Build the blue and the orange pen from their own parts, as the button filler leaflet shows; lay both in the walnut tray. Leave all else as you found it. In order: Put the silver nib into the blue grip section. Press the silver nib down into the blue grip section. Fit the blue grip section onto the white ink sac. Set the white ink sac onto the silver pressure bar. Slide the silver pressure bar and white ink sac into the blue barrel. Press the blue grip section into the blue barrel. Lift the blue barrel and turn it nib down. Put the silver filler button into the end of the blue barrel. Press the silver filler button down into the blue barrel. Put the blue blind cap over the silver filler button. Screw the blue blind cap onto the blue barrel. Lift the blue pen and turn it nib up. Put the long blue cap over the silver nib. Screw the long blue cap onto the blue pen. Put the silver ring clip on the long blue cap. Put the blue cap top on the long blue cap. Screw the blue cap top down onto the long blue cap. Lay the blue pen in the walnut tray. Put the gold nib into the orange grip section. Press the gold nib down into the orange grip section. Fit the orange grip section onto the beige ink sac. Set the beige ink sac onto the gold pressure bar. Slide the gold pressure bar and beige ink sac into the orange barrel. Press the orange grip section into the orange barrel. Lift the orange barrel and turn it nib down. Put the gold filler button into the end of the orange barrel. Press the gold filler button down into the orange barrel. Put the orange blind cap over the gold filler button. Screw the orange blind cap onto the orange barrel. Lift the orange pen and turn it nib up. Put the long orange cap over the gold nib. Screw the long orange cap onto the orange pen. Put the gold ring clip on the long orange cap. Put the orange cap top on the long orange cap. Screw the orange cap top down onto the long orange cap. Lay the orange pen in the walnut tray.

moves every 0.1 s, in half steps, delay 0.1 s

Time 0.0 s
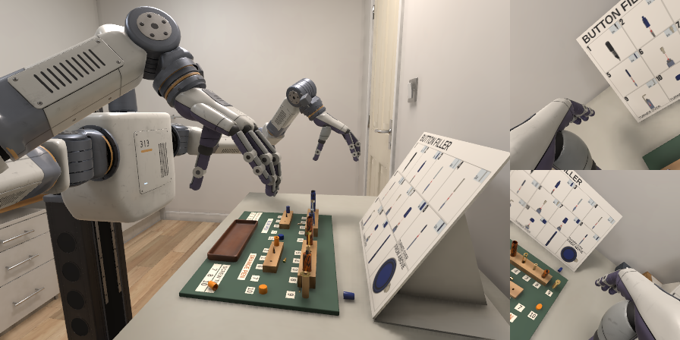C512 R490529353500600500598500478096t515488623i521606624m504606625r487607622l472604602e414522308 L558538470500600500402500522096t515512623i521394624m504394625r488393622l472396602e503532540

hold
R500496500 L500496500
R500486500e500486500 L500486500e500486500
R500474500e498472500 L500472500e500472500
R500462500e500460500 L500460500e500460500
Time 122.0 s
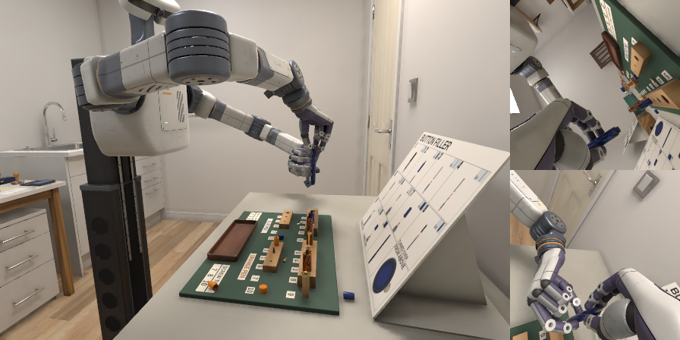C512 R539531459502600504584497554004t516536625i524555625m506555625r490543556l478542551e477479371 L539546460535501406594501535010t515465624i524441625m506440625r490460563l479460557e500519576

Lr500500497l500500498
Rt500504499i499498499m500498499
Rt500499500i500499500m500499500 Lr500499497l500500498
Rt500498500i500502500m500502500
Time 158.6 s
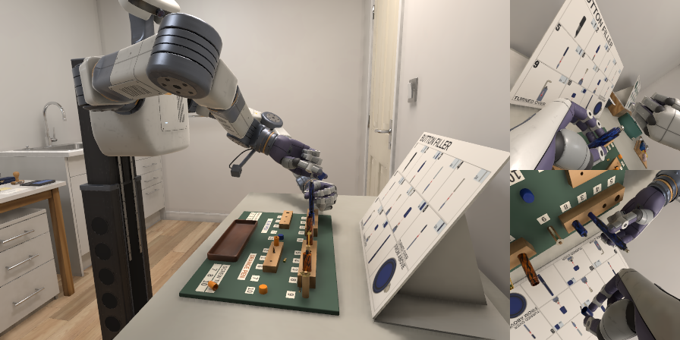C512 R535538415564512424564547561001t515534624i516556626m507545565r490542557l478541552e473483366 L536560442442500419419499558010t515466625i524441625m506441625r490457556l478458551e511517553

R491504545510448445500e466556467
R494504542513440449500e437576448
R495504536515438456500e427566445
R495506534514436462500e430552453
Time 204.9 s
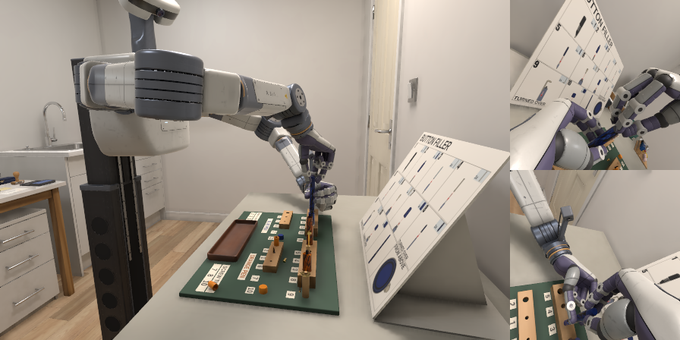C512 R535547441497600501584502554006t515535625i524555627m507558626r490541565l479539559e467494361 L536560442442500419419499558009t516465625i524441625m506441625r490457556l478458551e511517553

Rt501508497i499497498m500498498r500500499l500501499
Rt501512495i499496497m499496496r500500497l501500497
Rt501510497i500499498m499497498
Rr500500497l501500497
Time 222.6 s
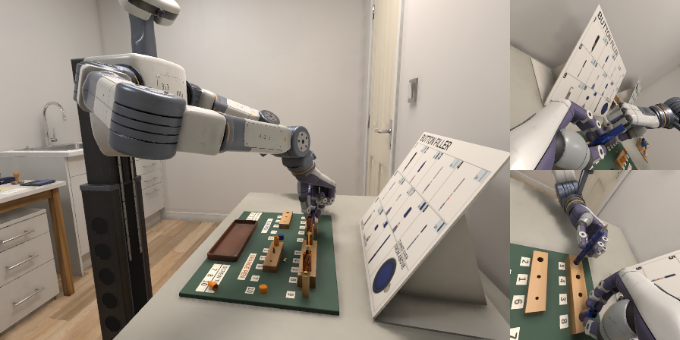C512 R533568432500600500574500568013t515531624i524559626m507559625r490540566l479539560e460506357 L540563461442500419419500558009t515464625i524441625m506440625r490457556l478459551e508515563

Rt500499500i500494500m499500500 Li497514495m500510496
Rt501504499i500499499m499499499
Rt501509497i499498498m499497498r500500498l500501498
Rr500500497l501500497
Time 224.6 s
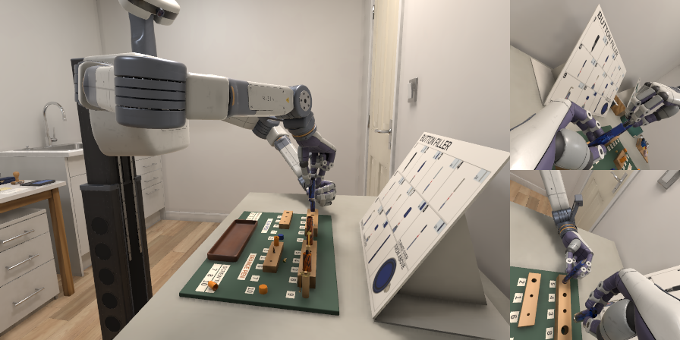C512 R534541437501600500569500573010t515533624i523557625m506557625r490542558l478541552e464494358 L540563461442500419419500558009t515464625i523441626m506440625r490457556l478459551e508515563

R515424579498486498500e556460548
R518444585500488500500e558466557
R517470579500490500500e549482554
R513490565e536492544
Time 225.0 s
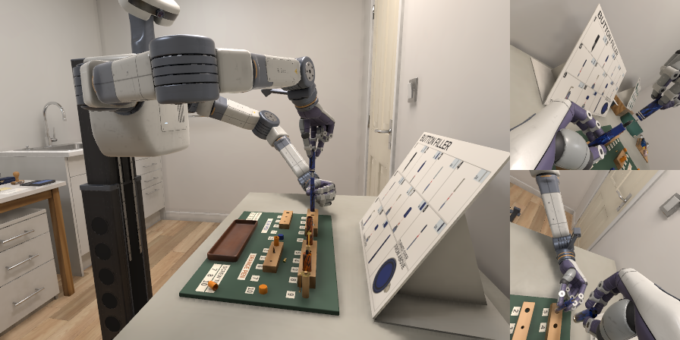C512 R537530452501600499563500578010t515533624i523557625m506557625r490542558l478541552e473488365 L540563461442500419419500558009t515464625i523441626m506440625r490457556l478459551e508516563

R506504541e524502530
R503510519
R503508507
hold
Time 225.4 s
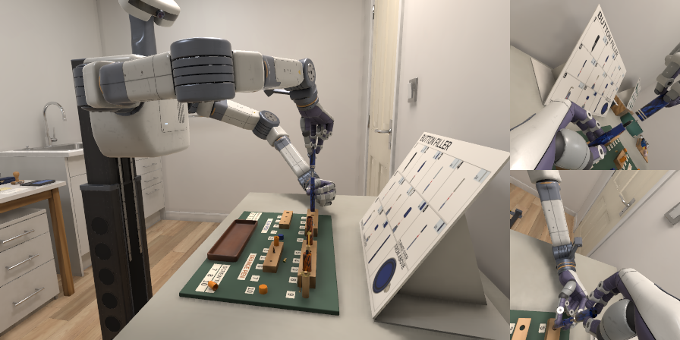C512 R539530460502600499561500579010t515533624i523557625m506557625r490542558l478541552e478487372 L540563461442500419419500558009t515464625i523441626m506440625r490457556l478459551e508516563

hold
hold
R500500498
R500502498502498498500 Lt503477491
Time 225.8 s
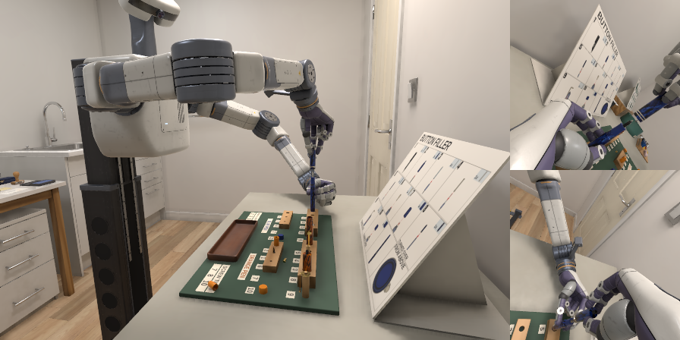C512 R539531460502600499561500579010t515533624i523557625m506557625r490542558l478541552e478488373 L540563461442500419419500558009t515464625i523441626m506440625r490457556l478459551e508515563

R501506496
R499512496502500498500
R498518498
R500522500
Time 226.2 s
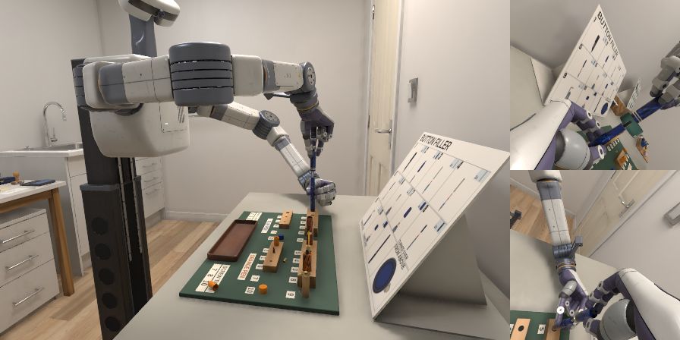C512 R539532459503600500561498579010t515533624i523557625m506557625r490542558l478541552e478489372 L540563461442500419419500558009t515464625i523441626m506440625r490457556l478459551e508516563

R500520500t499507498m500496498r499501499
R500514500
hold
hold
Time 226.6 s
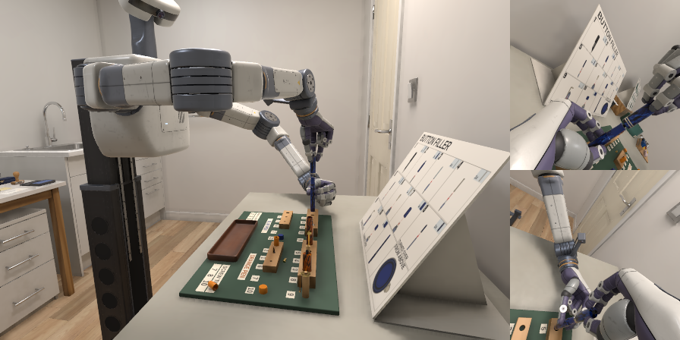C512 R539536459503600500561498579010t514533624i523557625m506557625r490543557l478541552e477491371 L540563461442500419419500558009t515464625i523441626m506440625r490457556l478459551e508516563

hold
Rl500501499
R502502500
R502502500500500502500t500508498r500500499
R500504500i500496499
R500508500
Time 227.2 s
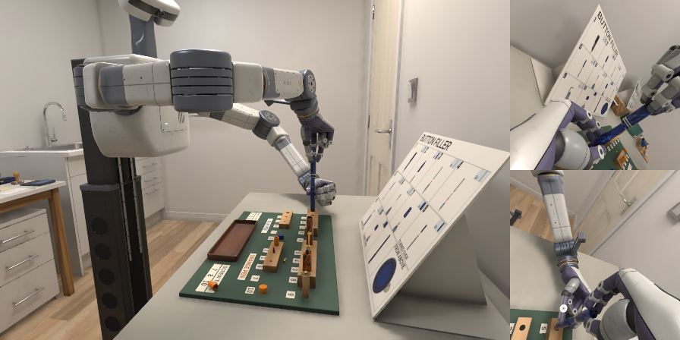C512 R539536459502600500561498579010t514533624i523557625m506557625r490543556l478542551e478491372 L540563461442500419419500558009t515464625i523441626m506440625r490457556l478459551e508516563

R500512500r500501499
R500510500m500495498
R500508500
Rt500509497i499496498
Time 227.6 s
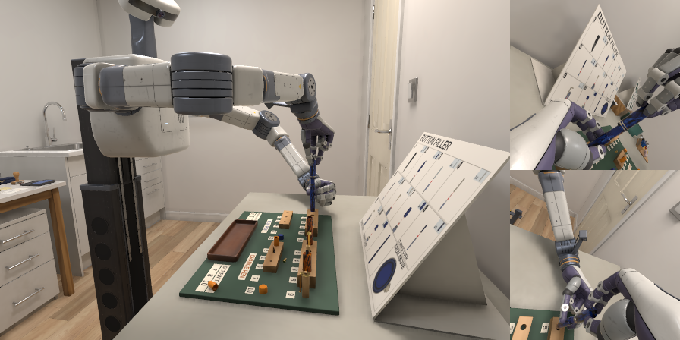C512 R539538459502600500561498579009t514533624i524557625m506557625r490543556l478542551e478492372 L540563461442500419419500558009t515464625i523441626m506440625r490457556l478459551e508516563

R500502500
hold
hold
R500504500
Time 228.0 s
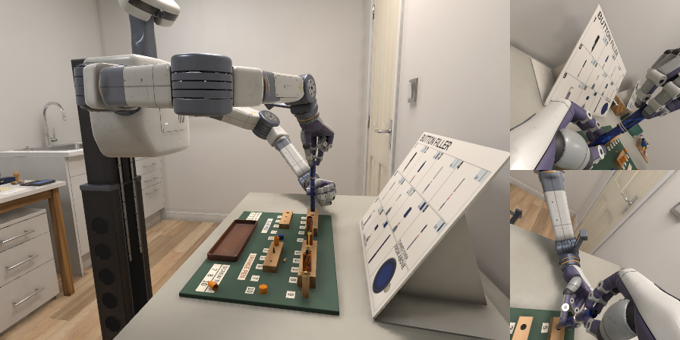C512 R539539459502600500561498579009t514533624i524557625m506557625r490543556l478542551e478493372 L540563461442500419419500558009t515464625i523441626m506440625r490457556l478459551e508516563

R500510500
R498516500
R498518500
R498516500
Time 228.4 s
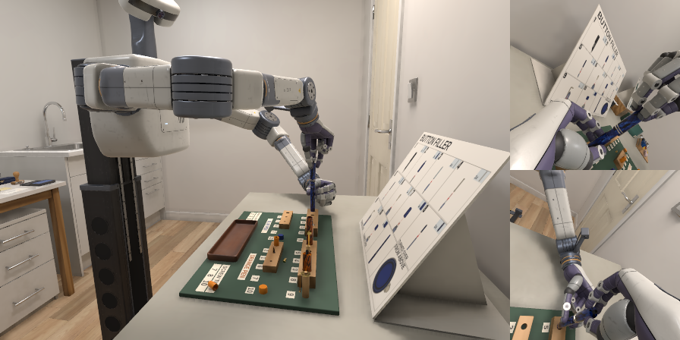C512 R539541459502600500561498579009t514533624i524557625m506557625r490543556l478542551e478494372 L540563461442500419419500558009t515464625i523441626m506440625r490457556l478459551e508516563

R500510500
R500506500
R500502500
hold
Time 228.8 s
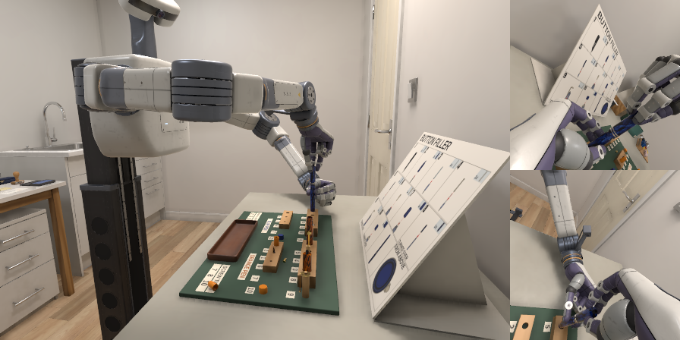C512 R539543459502600500561498579009t514533624i524557625m506557625r490543556l478542551e477495372 L540563461442500419419500558009t515464625i523441626m506440625r490457556l478459551e508516563

hold
R500500500500534502500t501510498i499495499m500494498e500504502
R500500500502570502500
R500502500502588500500t501510497
R500504502500598500500
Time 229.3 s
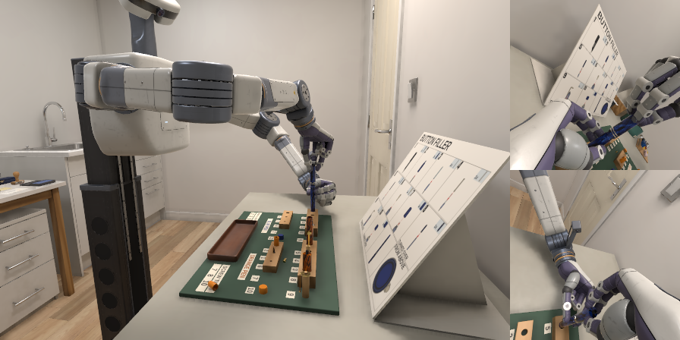C512 R539542459501600500578499562009t514533624i524557625m506557625r490543556l478542551e477495372 L540563461442500419419500558009t515464625i523441626m506440625r490457556l478459551e508515563

R500502502500606500500
R502500502502610500500e542502571
R502500502502612500500
R500500500500612500500e543504595
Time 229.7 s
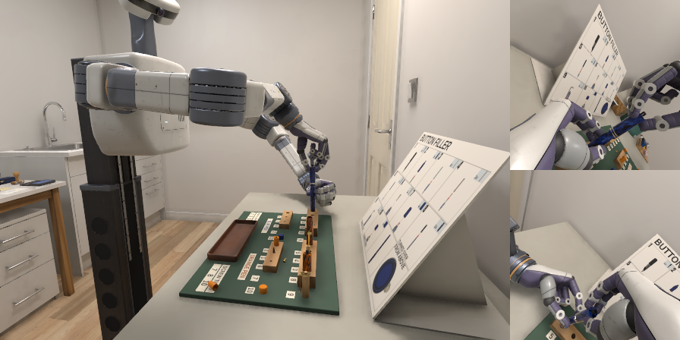C512 R539543459501600501600499493009t514533624i524557625m506557625r490543556l478542551e484497382 L540563461442500419419500558009t515464625i523441626m506440625r490457556l478459551e508515563

R498502502500612502500e540474599
R500502502500612502500e536438598
R500500500500596502500t501506499i499497499m500497499e526440585
R500500500500556502500t500501500i500499500m500499500
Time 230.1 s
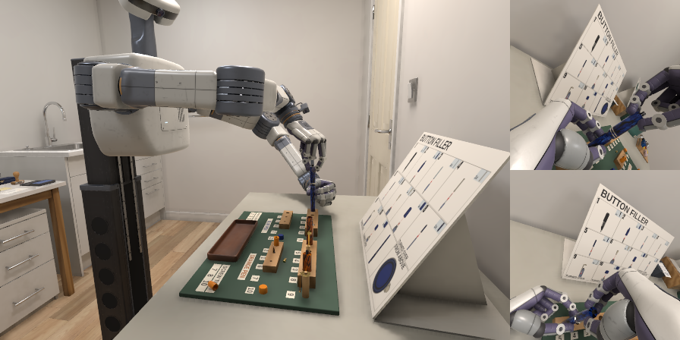C512 R539543459502600501564500423009t514533624i524557625m506557625r490543556l478542551e492491401 L540563461442500419419500558009t515464625i523441626m506440625r490457556l478459551e508515563

Rt500498500i500502500m500502500
R498502498500502500500t500497500i500504500m500504500
Rt500496500i500508500m500508500r500499501l500499501
Rt501496500i500508500m500507500r500499502l500500503
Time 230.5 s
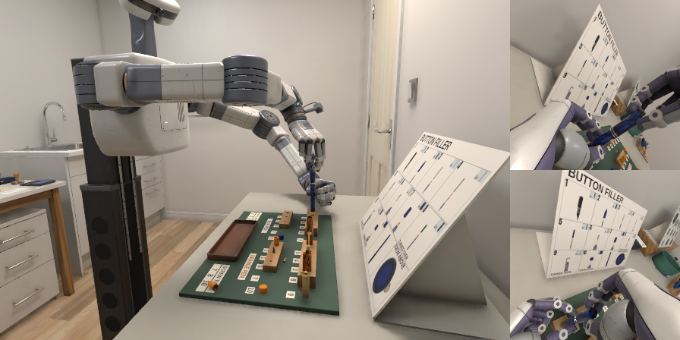C512 R539543459502600500543500410015t514530624i524559625m507560625r490543556l478542551e493488407 L540563460442500419419500558009t515464625i523441626m506440625r490457556l478459551e508515563

Rt501499500i500505500m500504500r500498506l500499504
Rt501501500i500501500r500499504l501498506
R500498500500486500500r500499507e499476494 Le500502500
R502500500500452500500r500499505l501500502e492450469
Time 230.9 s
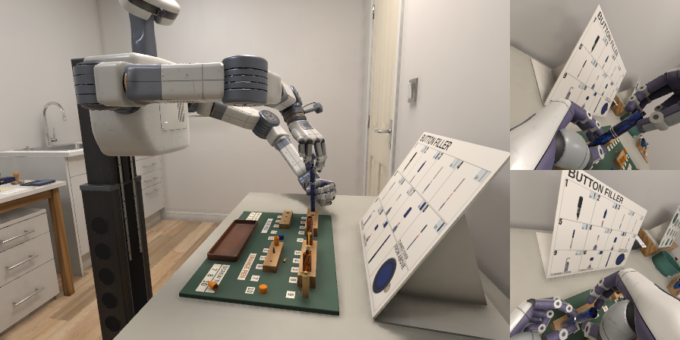C512 R539543459502600500544500410022t515528624i524565625m507565625r490541561l478540556e493486407 L540563461442500419419500558009t515464625i523441626m506440625r490457556l478459551e508515563

R500498500498420500500r500499503l500500502
R498500498498408500500r500500502 Lt503478491i499513495m499511495
R498500498500408500500r500500501
R500500498500408500500l501499501
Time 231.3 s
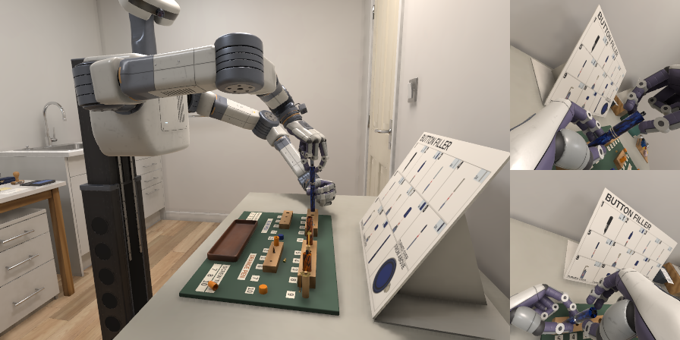C512 R539543459502600500585499447021t515529624i524565625m507565625r490540566l478540559e489480393 L540563461442500419419500558009t515464625i524441626m506440625r490457556l478459551e508515563

R500500500500408500500i499500500
R500500500500408500500
R500498500500408500500e466500441
R500498498500410500500
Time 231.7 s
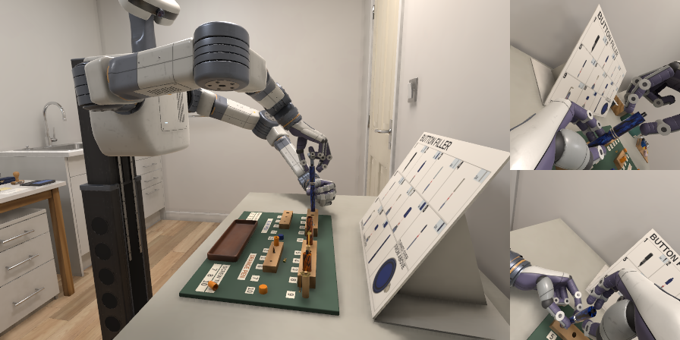C512 R539543459501600500600499503022t515529624i524565625m507565625r490540566l479539560e484481381 L540563461442500419419500558009t515465625i524441625m506440625r490457556l478459551e508515563

R502500498500422498500
R502500500502456498500
R502500500502484500500
hold
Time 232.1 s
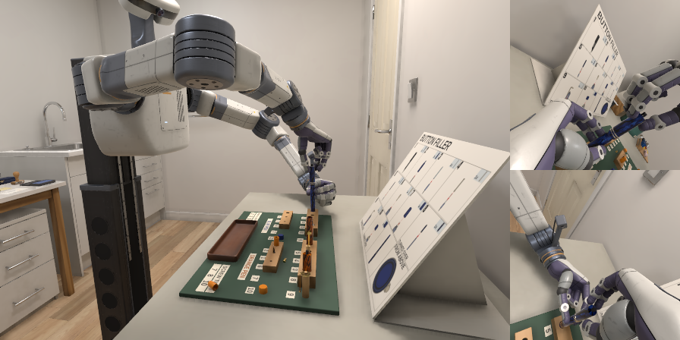C512 R539543459502600500585498553022t515529624i523565625m507565625r490540566l479539560e479481374 L540563461442500419419500558009t515465625i524441625m506440625r490457556l478459551e508515563

L500500500
hold
R500500502
R499502504498496500500
R497504508498490500500
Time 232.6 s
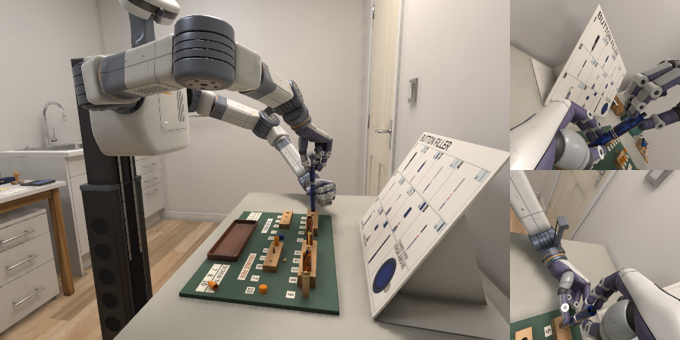C512 R539543459501600501584498554022t515529624i523565625m507565625r490540566l479539560e479481373 L540563461442500419419500558009t515465625i524441625m506440625r490457556l478459551e508515563

R497504506496482499500e500492500
R498502502496472499500e500484502
R500500498496454499500
R500500498498438500500
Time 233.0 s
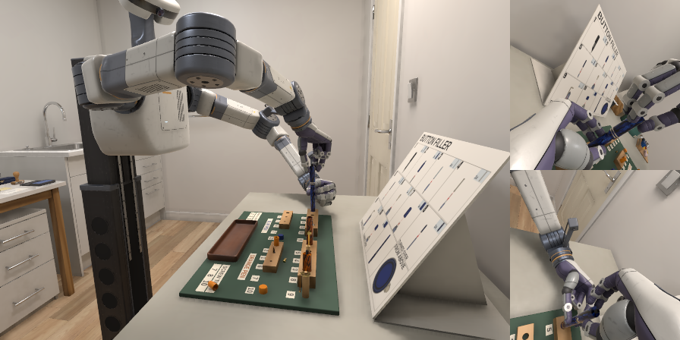C512 R538543460502600498576500564022t515529624i523565625m507565625r490540566l479539560e479479374 L540563461442500419419500558009t515465625i524441625m506440625r490457556l478459551e508515563

R502500498498430502500e504524503
R502502500498426502500e510530514 Lt504477491i497513495
R500500502500424502500
R500500502500418502500
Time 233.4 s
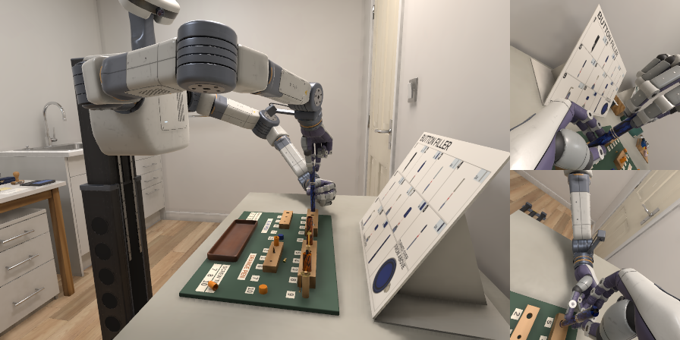C512 R539544460502600497538502592022t515529624i523565625m507565625r490540566l479539560e480483375 L540563461442500419419500558009t515465625i524441625m506441625r490457556l478459551e508515563

R500500500498406502500e530534555
R500500500498394502500
R500500502498388502500
R500502502498386502500e544502615
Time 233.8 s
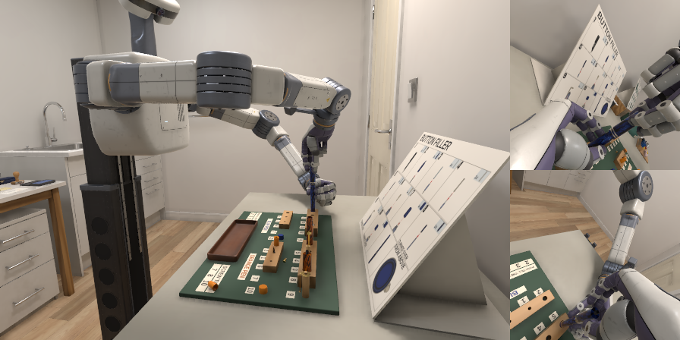C512 R539543460502600498473503596021t515529624i523565625m507565625r490540566l479539560e486491386 L540563461442500419419500558009t515465625i524441625m506441625r490457556l478459551e508515563

R500500502496384501500
R500498500496396501500
R500498500496438501500
hold
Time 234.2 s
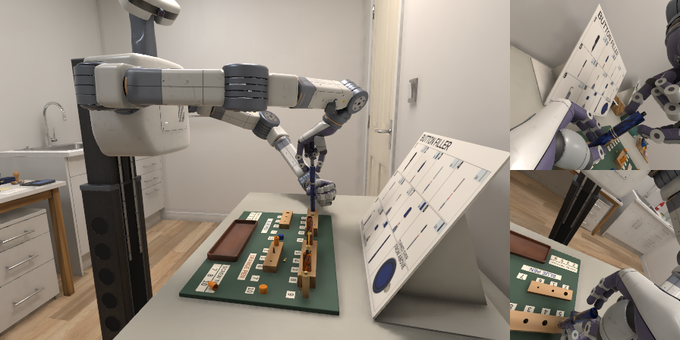C512 R538544460502600499412502548022t515529624i523565625m507565625r490540566l479539560e494491410 L540563461442500419419500558009t515465625i524441625m506441625r490457556l478459551e508515563

R501500496496496499500
Rt500505500i500495500m500495500
hold
Rt500505500i500495500m500494500
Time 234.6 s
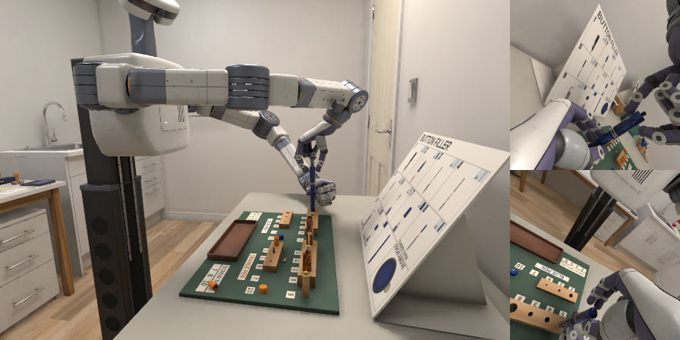C512 R538543460502600498408502538020t515530624i523564626m507564625r490540566l479539560e494491414 L540563460442500419419500558009t515465625i524441625m506441625r490457556l478459551e508515563

Rt500499500i500494500m500494500
Ri500494500m500494500
Ri500500499m500494500
Rm500494499
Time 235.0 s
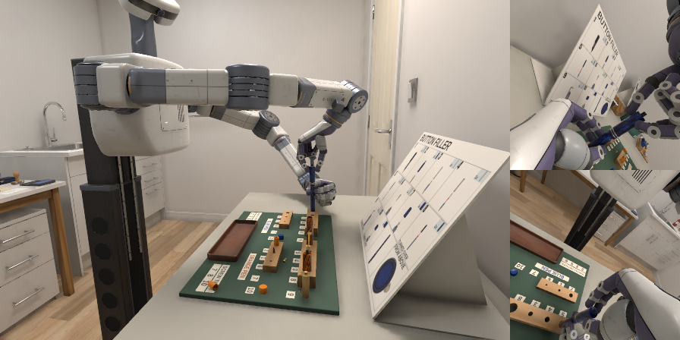C512 R538543460502600498408503539012t515530625i524558626m507557626r490540566l479539560e494491414 L540563461442500419419500558009t515465625i524441625m506441625r490457556l478459551e508515563

Rt501507499i500497499m500499499
Rt501512497i499493499m499498498r500500498l500501498
Rt500510497i499494499r500500497l501500497
R500502500500510500500t500507498l501500497
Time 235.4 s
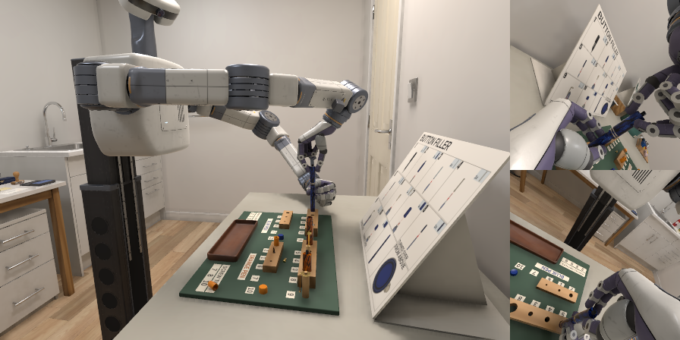C512 R538543460502600498408503539010t515531625i524557626m506555626r490540565l479539559e494491414 L540563461442500419419500558009t515465625i524441625m506441625r490457556l478459551e508515563

R500502500502546498500t501507498m500496498r500500497l501500497e490500444
R500502498503582496500t501509498i499495499r500500497
R501500496503600496500t502510497l500500498e472506387
R498500498504604499500t502511497i499494498m500496498r500500497l500500498
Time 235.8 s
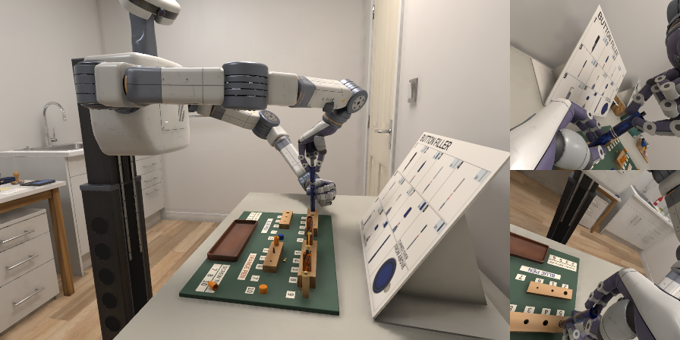C512 R539544460503600497424504565010t514531624i524556626m506555625r490540562l479539555e493491404 L540563461442500419419500558009t515465625i524441625m506441625r490457556l478459551e508515563

R500500500504606499500t502512497i499493498m500495498l500501498e459492395
R500500500505604497500r500501497l500501498
R500500500503600496500t502512497l500501498
R498500500505592497500i498493497r500501498e467442447
